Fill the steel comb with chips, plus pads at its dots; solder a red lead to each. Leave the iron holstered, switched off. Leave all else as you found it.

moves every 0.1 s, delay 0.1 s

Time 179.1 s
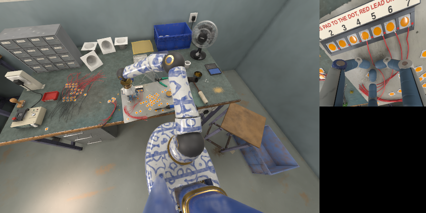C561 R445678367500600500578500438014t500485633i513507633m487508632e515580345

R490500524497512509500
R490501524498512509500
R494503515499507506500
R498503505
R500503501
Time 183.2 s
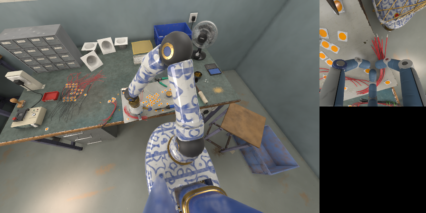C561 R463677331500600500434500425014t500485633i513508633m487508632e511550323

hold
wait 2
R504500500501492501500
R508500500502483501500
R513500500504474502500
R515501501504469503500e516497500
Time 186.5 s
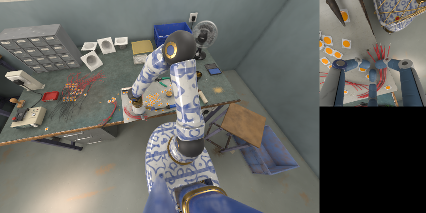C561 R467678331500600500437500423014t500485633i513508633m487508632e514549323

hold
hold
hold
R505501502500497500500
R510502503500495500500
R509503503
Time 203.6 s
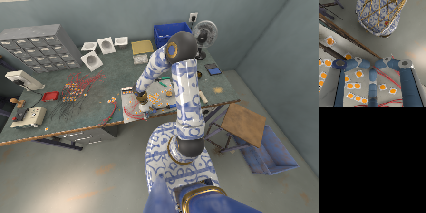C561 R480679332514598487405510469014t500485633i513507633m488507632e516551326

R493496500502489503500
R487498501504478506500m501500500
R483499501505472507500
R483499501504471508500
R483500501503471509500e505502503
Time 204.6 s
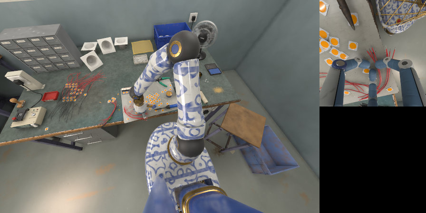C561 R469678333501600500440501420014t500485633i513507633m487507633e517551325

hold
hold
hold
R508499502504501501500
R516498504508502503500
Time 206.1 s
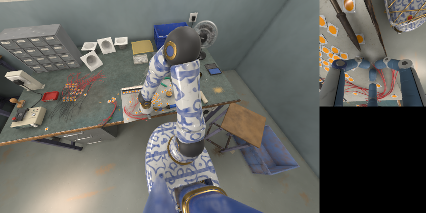C561 R477679335495599514437508423014t500485633i513507632m487507633e514544316

R503500492
hold
R500499498i500501501
R500497500
R498495501499499499500
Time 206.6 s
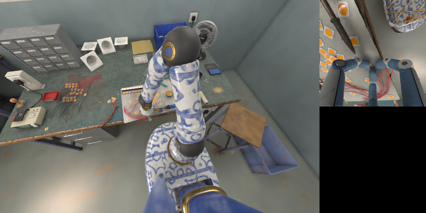C561 R478679333495599514437508423014t500485633i513507633m487507633e513543314

R483497503493494496500
R469499503487490494500
R474500501488492496500
hold
R499499499499499500500
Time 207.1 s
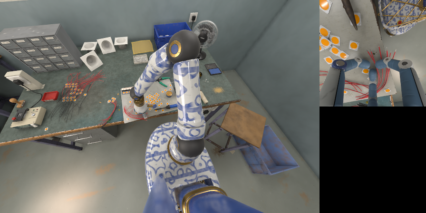C561 R469678333500600500445500416014t500485633i513508633m487507633e517550324

R500500500
hold
hold
hold
R504498502502506501500
R508498504504513502500
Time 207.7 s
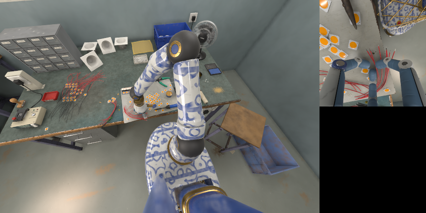C561 R469678333500600500446500416014t500485633i513508633m487507633e517550325

R513498507507521503500
R516500509509525502500
R515501508508523502500
R510503505506517501500
R505504503504510500500
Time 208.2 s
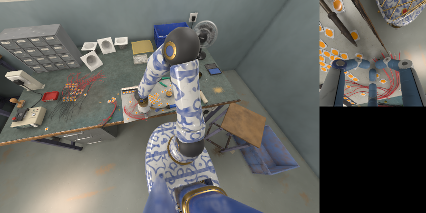C561 R475678337498599512421506439014t500485633i513508633m487507633e513544316

R502504501
hold
R501501500i500499500
Ri501499500
hold
Ri501499500
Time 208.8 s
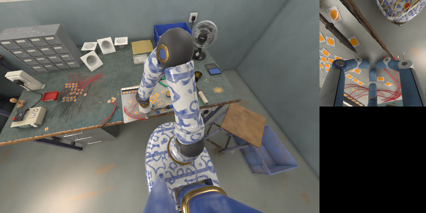C561 R477679338499599516416508447014t500485633i512508632m487507633e509544314

R501500498
R502500495
R502500493
R502500493i502500501
hold
hold
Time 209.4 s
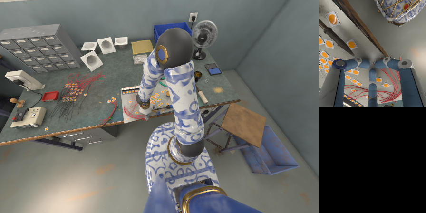C561 R477679336499599516416508447014t500485633i512507632m487507633e508543312

R500497500i502501501
R499495500499498500500
R492496499496488499500i501501501
R484498498492477499500i499500500
R480500497490472498500
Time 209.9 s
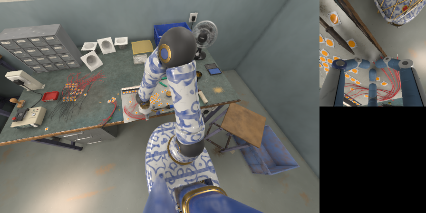C561 R476678335499599514419507441015t500485633i514507633m487507633e511543314

R481500497490473497500
R487500498493482498500
hold
hold
hold
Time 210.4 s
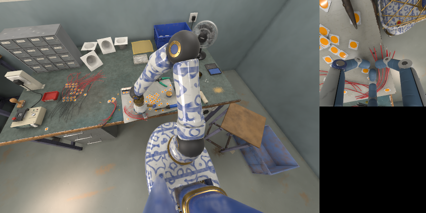C561 R469678333500600500445500416014t500485633i513507633m487507633e517550325

hold
R500500500
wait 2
R507501501500507500500
R512501502500512500500
R511502502500510500500
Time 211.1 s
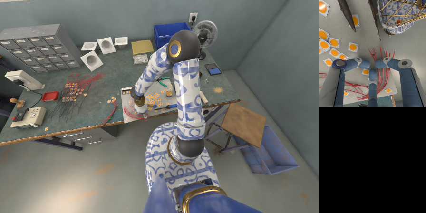C561 R470678333500600500442500418014t500485633i513507633m487507633e517550324

R505504501
R502506501
R500505500
R500503500
Rt500501500
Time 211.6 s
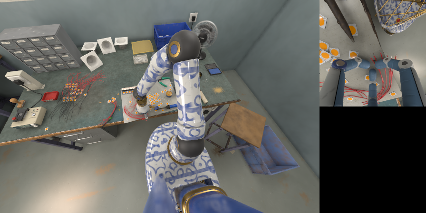C561 R473680334500600500436500424014t500485633i513507632m487507633e517550325

Ri500501501
R500502500m499501500
Rt500502500i498499501m502499500
Rt500505500i496498501m504498500
hold
Rt500504500i496498500m504498500
Rt500504501i496498501m504498501
Rt500504500m504498500
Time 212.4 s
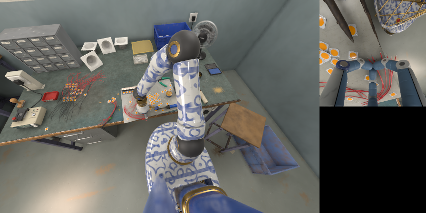C561 R473680334500600500436500424004t500491632i509505632m491505632e517550325

Rt500504500i497498501m504498500
Rt500505500i496498501m505497500
Rt500505500i500500501
Rt500501499i499500500m501499499
Rt500504497i496497497m505497496
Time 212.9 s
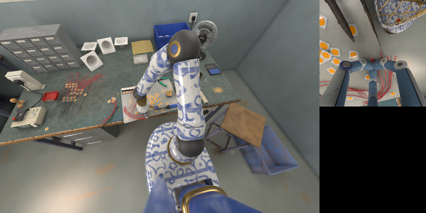C561 R473680334500600500436500424000t500495634i507504633m494504634e517550324

Rt500505496i494496496m507495495
hold
R500499500
R500495500
R499490503m506496495
R498486505
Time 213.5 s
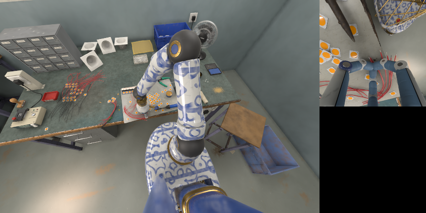C561 R473679334500600500435500424000t500495633i506504633m494504634e518549324

R499490504
hold
hold
hold
R504499502
R508498504
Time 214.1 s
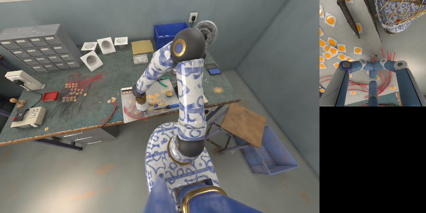C561 R472675335500600500436500424000t500495633i506504633m494504634e520548323

R511498505
R511498504
R510498504
R510498504
hold
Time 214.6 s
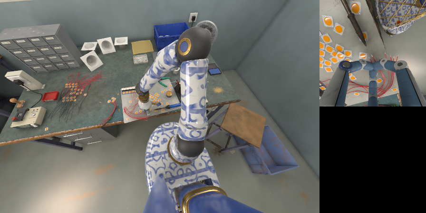C561 R477674337500600500436500424000t500495633i506504633m494504634e524547322

R502499501
hold
hold
hold
R500506496
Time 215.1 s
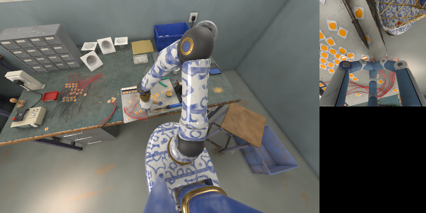C561 R479674338500600500436500424000t500495633i506504633m494504634e525546322

R499512492
R499512492
R500509495
R500506498
hold
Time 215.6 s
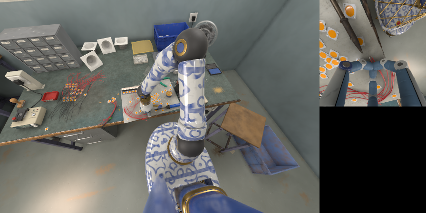C561 R479679335500600500436500424000t500495633i506504633m495504634e521548323

R500501500
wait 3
Rt500504497m505497495
Rt500499498i500500498m500499497
Rt500493499i505503499m495502498
Rt500491500i506504500m493503499
Rt500493500
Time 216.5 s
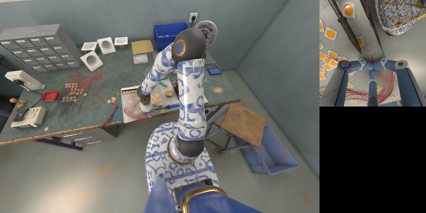C561 R478679335500600500436500424002t500492632i508504632m493505633e521548323

hold
hold
hold
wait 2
R500498500
R500494500
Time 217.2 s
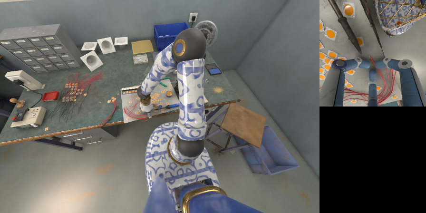C561 R478679335500600500436500424014t500485632i513507633m487508633e521548323

R498492499
R493494499
R492497499
R495499499
hold
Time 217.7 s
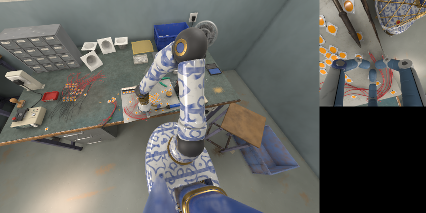C561 R476677335500600500436500424014t500485632i513507633m487508633e521547322

hold
hold
R500500500
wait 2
R501501502504496501500
R502502504508492503500
R502503504509490504500
R502504502508491504500
